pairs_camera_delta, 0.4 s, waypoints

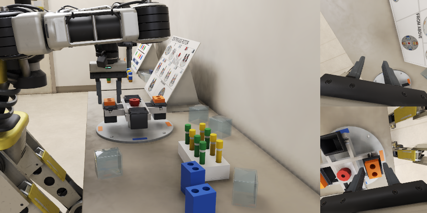R -162 -22 1020, 0 96 28, -98 5 -19, 48. L -151 -171 1292, 0 96 28, 91 11 -39, 46. Base. Camera 367, 0 -96 -28

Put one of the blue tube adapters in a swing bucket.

R: position x=+1 y=-8 z=-3 rotation rx=+0.1 ry=+0.0 rz=+0.1 grip=-7 | L: position x=+0 y=+0 z=+0 | base forward=+0 left=+0 turn_left=+0.0
